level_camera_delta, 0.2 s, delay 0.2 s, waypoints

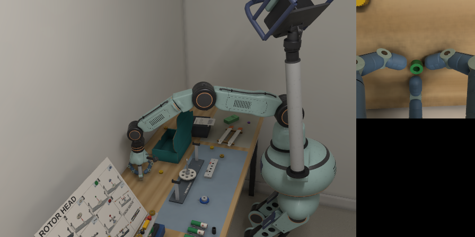R -237 1037 1326, 0 100 -1, -81 0 -59, 27, tips 0 -21 132, 19 11 132, -19 11 132. Base. Camera 1040, -3 48 88, 100 6 0

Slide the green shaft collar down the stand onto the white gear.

R500504500500499501491t500504498i494497498m505497498 B500500500
